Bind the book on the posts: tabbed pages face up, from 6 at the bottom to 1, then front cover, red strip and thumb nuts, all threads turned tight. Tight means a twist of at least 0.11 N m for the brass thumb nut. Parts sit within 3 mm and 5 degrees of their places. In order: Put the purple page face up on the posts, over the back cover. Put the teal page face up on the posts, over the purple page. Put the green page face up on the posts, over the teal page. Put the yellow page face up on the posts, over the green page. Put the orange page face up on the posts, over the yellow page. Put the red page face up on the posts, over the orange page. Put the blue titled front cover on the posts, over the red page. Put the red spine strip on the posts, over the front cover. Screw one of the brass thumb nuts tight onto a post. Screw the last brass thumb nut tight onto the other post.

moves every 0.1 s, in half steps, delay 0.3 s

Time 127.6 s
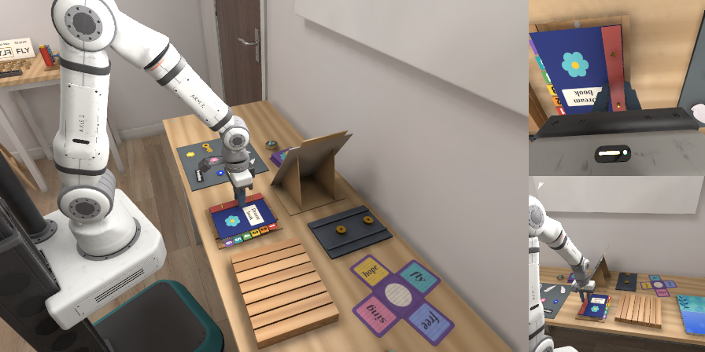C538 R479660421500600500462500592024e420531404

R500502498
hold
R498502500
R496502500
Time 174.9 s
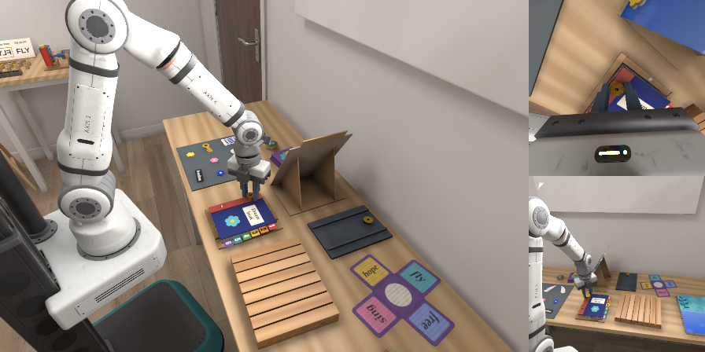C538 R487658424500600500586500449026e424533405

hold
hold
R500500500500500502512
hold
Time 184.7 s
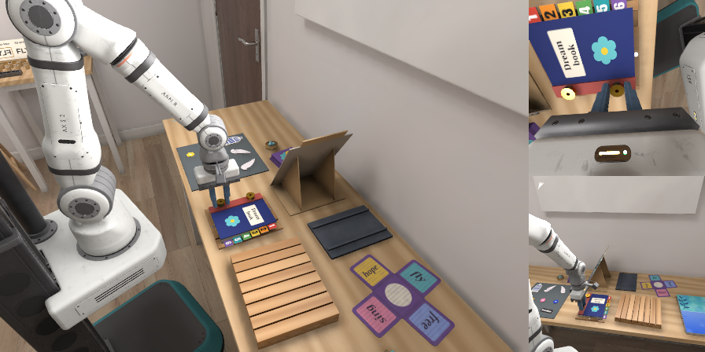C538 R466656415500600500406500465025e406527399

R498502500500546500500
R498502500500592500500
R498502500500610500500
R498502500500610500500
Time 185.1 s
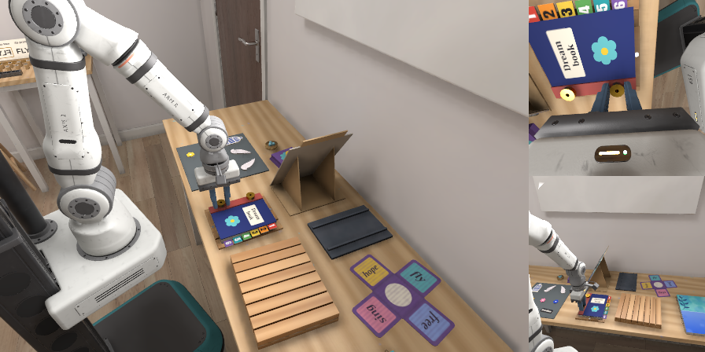C538 R466656415500600500406500465025e407527400

R498502500500612500500
R498502502500612498500
R500502502498612498500
R500502502500612500500
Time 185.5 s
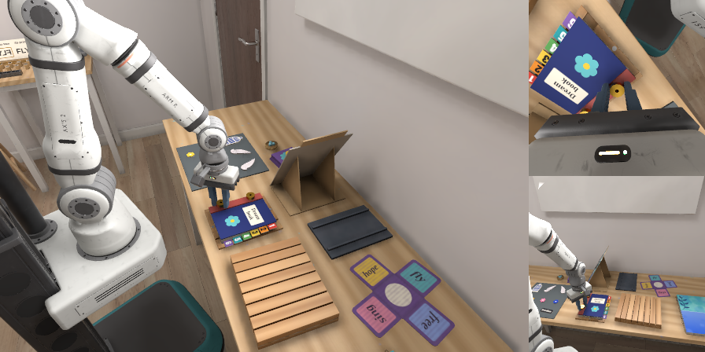C538 R466656415500600500407500538025e407527399

R500502502500612500500
R502502502500610498500
R502502502500610498500
R502502502500612500500
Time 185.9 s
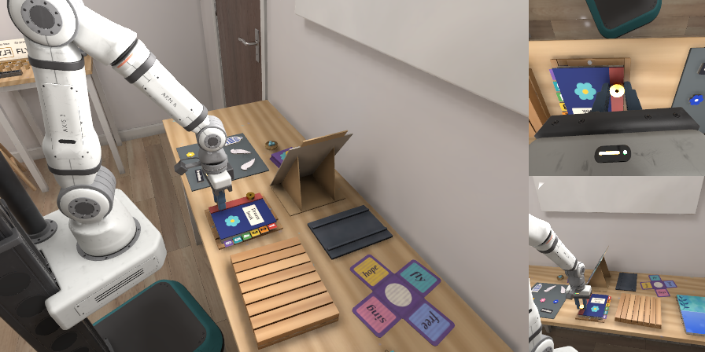C538 R465656416500600500466500594025e407527400

R502502500500612500500
R502502500498612498500
R502502500498612498500
R502502498500612500500
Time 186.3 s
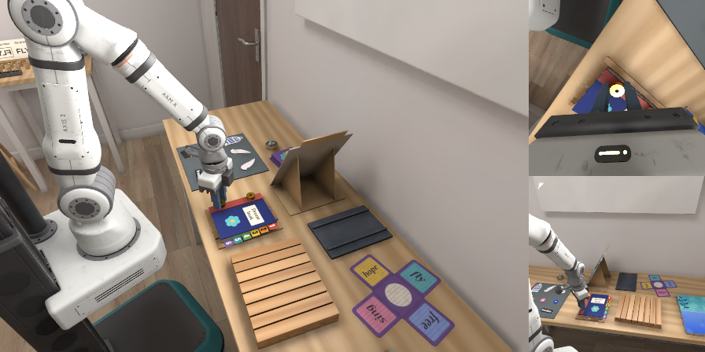C538 R465656416500600500546500589025e407527400

R502502498500612500500
R502502498500612500500
R502502496498610500500
R502502496498610500500
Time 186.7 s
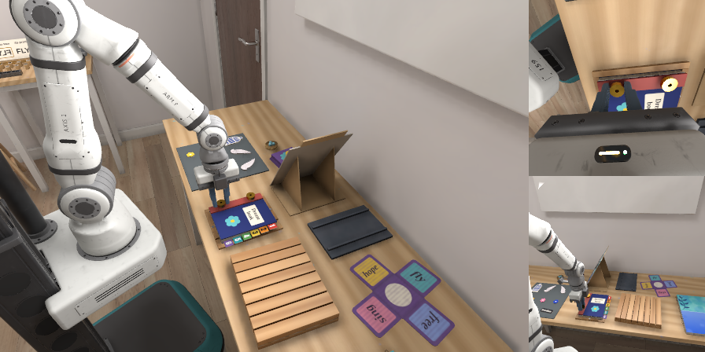C538 R466657417500600500597500526025e407527400

R502502496498612498500
R502502496498604498500
R500502496500566500500
hold
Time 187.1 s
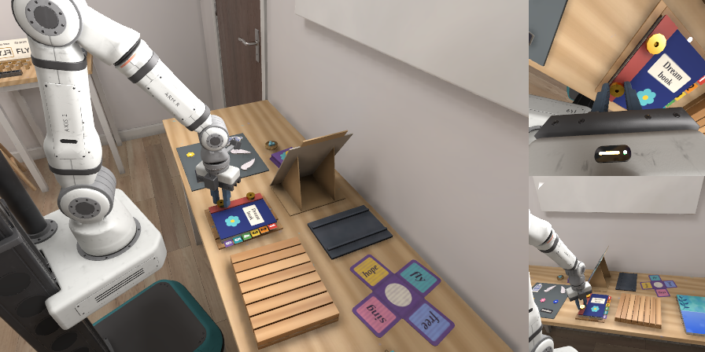C538 R466657416500600500585500447025e408528400

hold
hold
R498502498498500500510
R500502498498498500509
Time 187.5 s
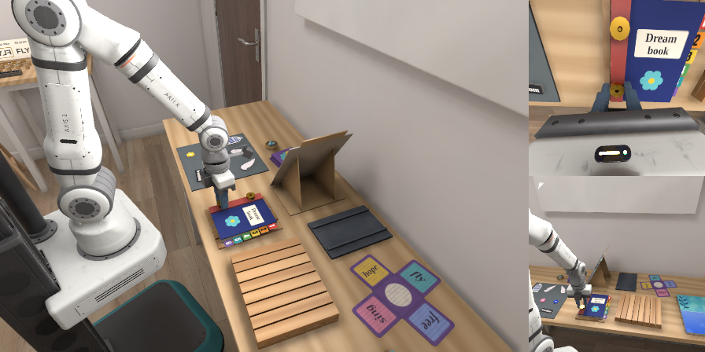C538 R467657416500600500549500413025e408528400

R500502498500490500500
R500500500500476500500
R498500500500442500500
R500500500500408500500
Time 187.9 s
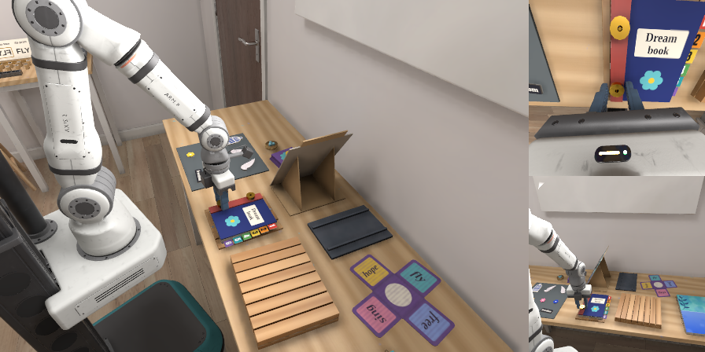C538 R467657416500600500550500414034e408528400

R500500500500394500500
R500498500500390502500
R500498500500388502500
R500500498500388500500
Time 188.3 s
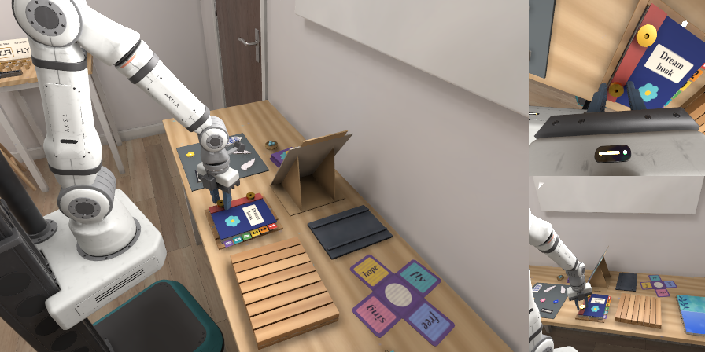C538 R467657416500600500586500449034e408528400

R500500500500390500500
R500500500500390500500
R500500500500388502500
R500500500500388502500
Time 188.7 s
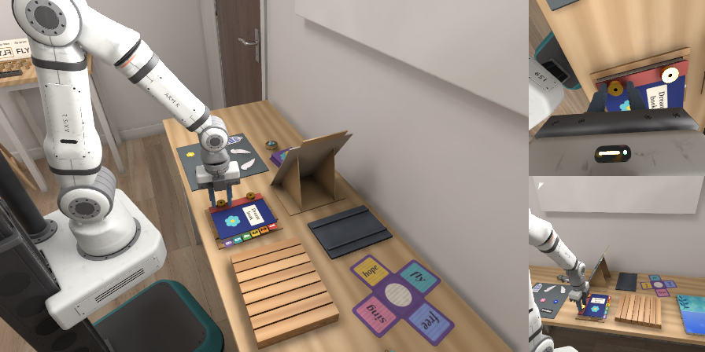C538 R466657416500600500595500530034e408528400

R500498500500390500500
R500498500500390500500
R500500498500388502500
R500500500500388502500
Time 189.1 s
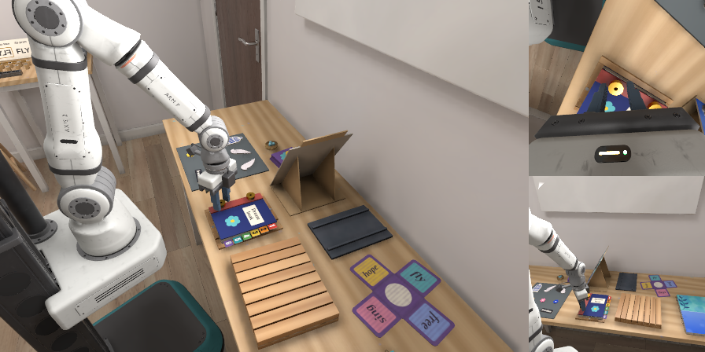C538 R467657416500600500542500591034e408528400

R500500500500390500500
R498500500500390500500
R500500500500388500500
R500500500500388502500
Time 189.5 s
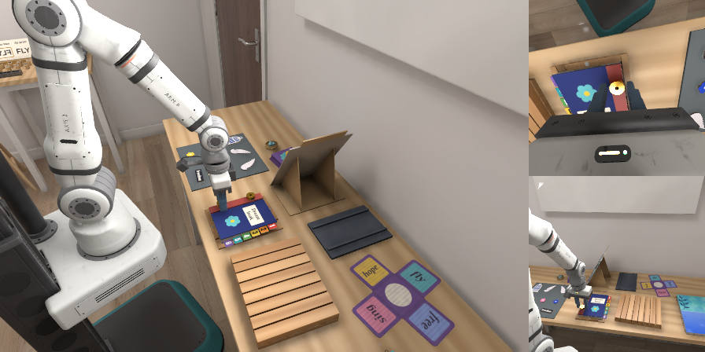C538 R467657416500600500461500592034e408528400

R500498500500388502500
R500498500500390500500
R500500500500390500500
R500500498500388500500
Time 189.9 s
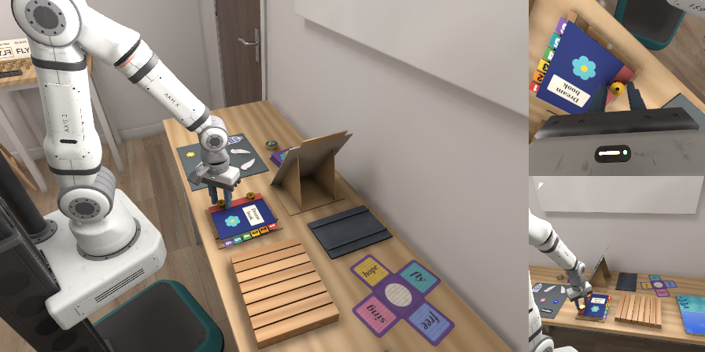C538 R466657416500600500405500532034e408528400

R500500500500388500500
R500500500500396500500
R500500500500436502500
R500500500500478502500
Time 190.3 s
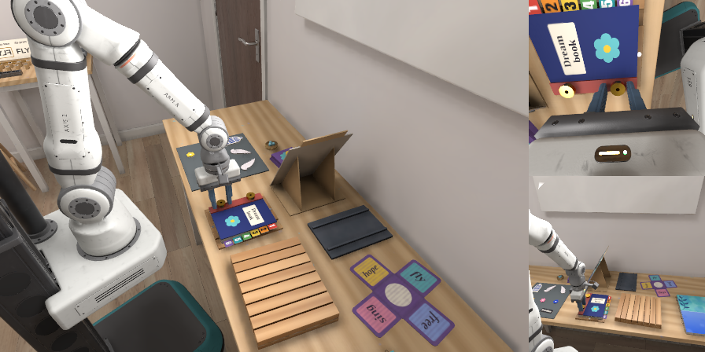C538 R466657416500600500413500451034e408528400

hold
R500498500500500500466
hold
hold
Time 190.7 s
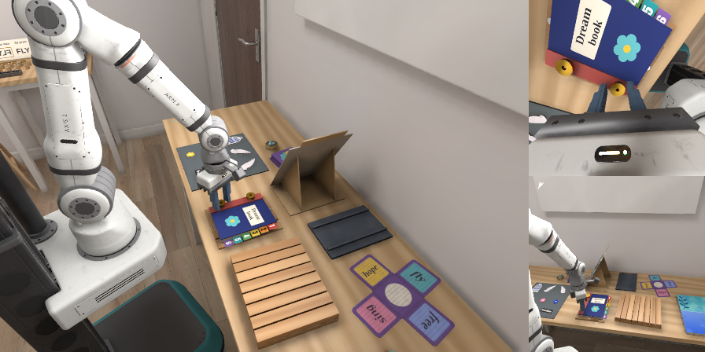C538 R466657416500600500438499422034e408528400

hold
R500500500
hold
hold
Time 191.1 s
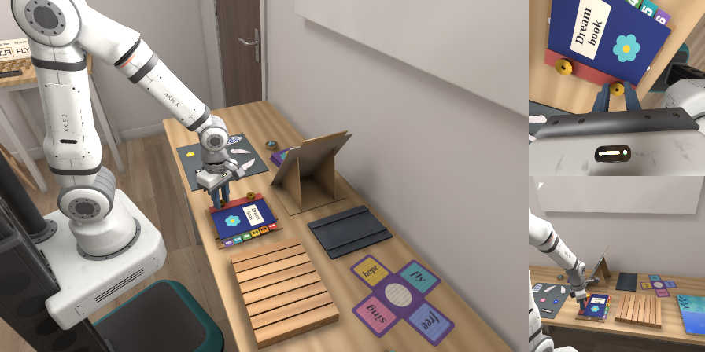C538 R466657416500600500438499422024e408528400

hold
R500500500500544498500
R500500500500588498500
R500500500500602498500
R500500500500604498500
R502500500500604498500
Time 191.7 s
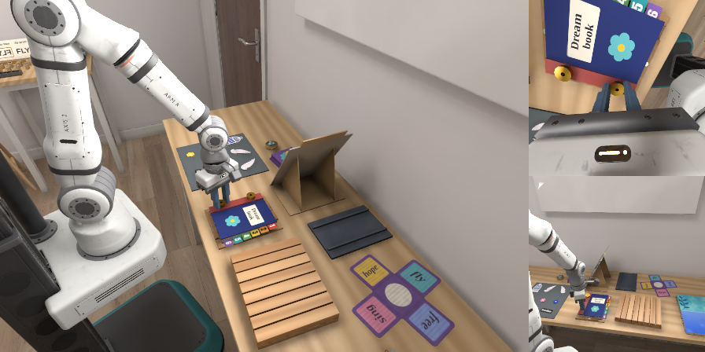C538 R466657416500600500422500437023e408528400

R502500500500604498500
R502500500500604498500
R502500500500604498500
R502500500500604498500
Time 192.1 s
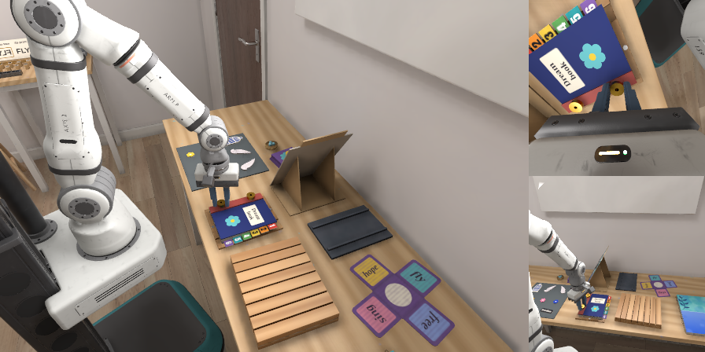C538 R466657416500600500401500510023e407528400

R502500500500604498500
R504500500498604498500
R504500498498604498500
R502502498500604498500
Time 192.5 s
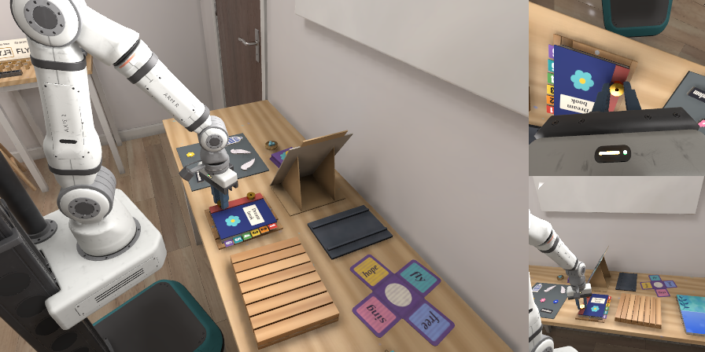C538 R466657416500600500437500577023e408528400

R502502498500606498500
R502502498498606498500
R502502498498604500500
R502502496498604500500
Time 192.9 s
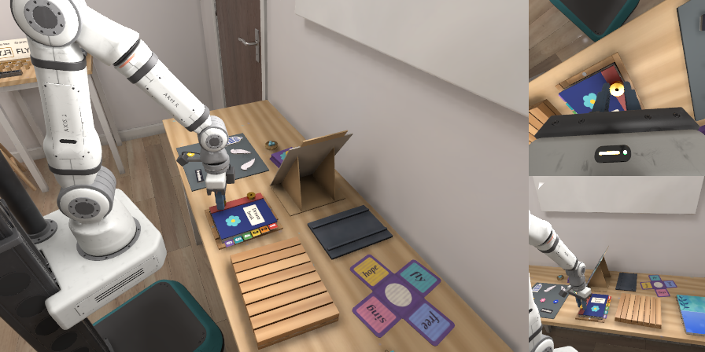C538 R466657416500600500510500600023e408528400

R502502496498604500500
R502502496498604498500
R500502496498604498500
R500502496498604500500
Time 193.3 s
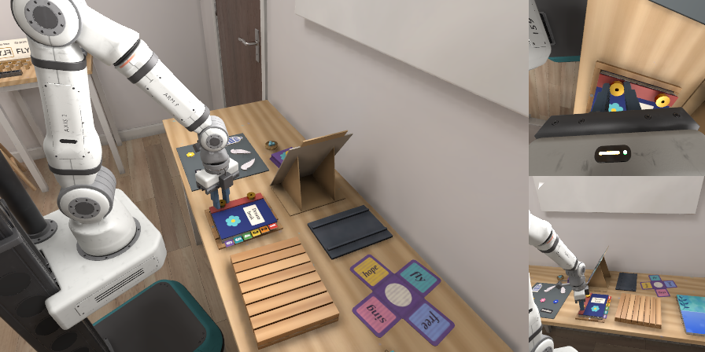C538 R466657416500600500578500563023e408528400

R500502496498604500500
R500502496498604500500
R500502496498604500500
R500502496498604500500
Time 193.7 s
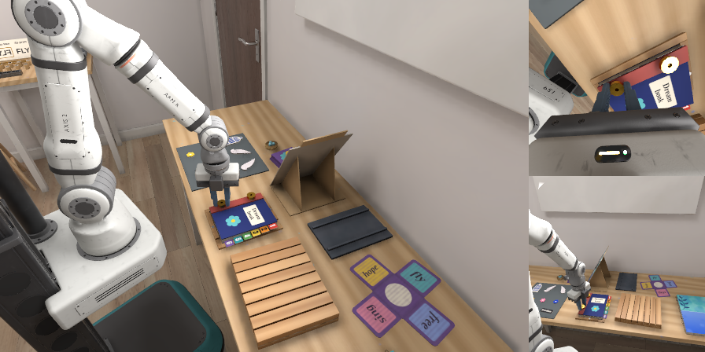C538 R466657416500600500600500490023e408528400

R498502496498598500500
R498502496498562500500
hold
hold
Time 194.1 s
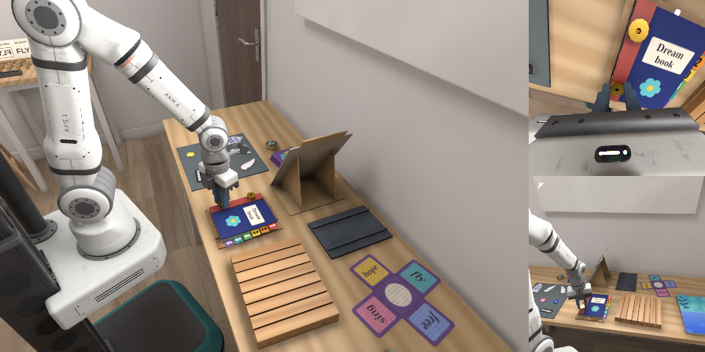C538 R467657416500600500564500423023e408528400

hold
R498502496498500500511
R498502496498498500500
R498502496498492500500
R498502496498480500500
R500500500500444500500
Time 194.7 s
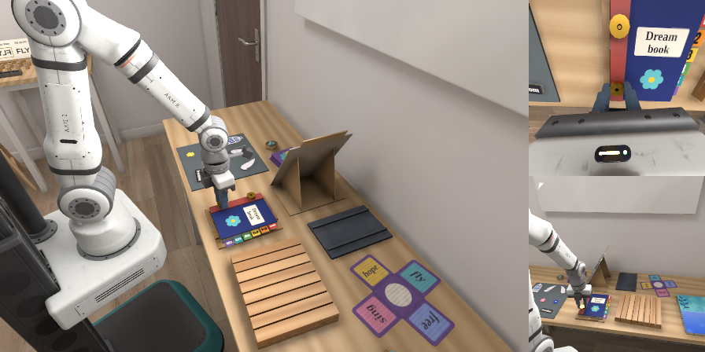C538 R467657416500600500549500413023e408528400

R500500500500408500500
R500500500500392500500
R500498500500388500500
R500498500500388502500
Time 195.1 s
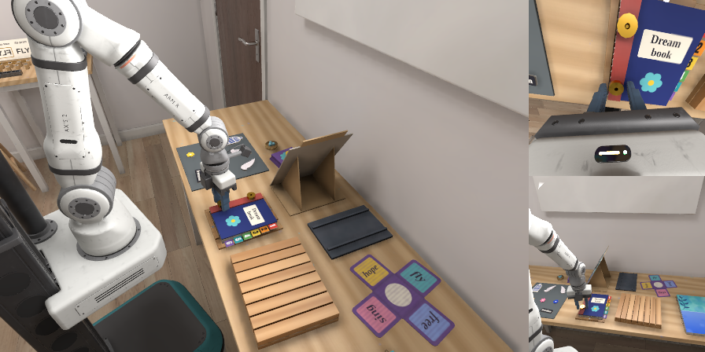C538 R466657416500600500566500425034e408528400

R500500500500390502500
R500500500500390500500
R500500500500388500500
R500500500500388500500
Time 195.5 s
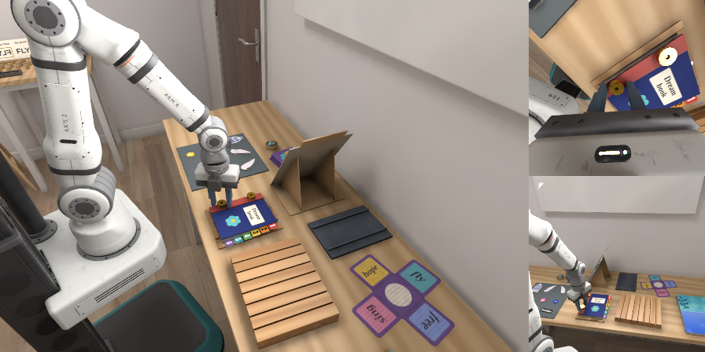C538 R466657416500600500600500497034e408528400

R500500500500390502500
R500500500500390502500
R500500500500388500500
R502500500500388500500
